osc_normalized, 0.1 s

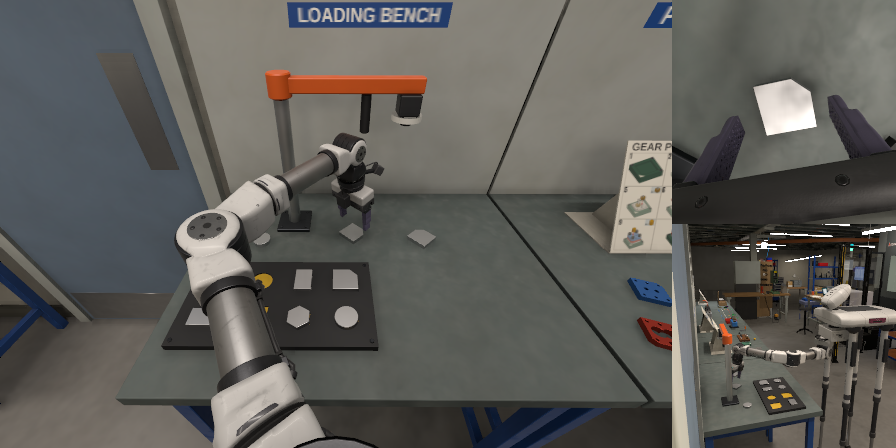R 872 -53 921, 12 -11 -99, -71 -70 -1, 78. Base. Head 0 39. Camera 256 0 1399, 78 0 -63, 0 -100 0

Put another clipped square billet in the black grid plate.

[0.000, 0.000, -0.075, 0.000, 0.000, 0.000, -0.42, 0.000, 0.000, 0.000, 0.000, 0.000]
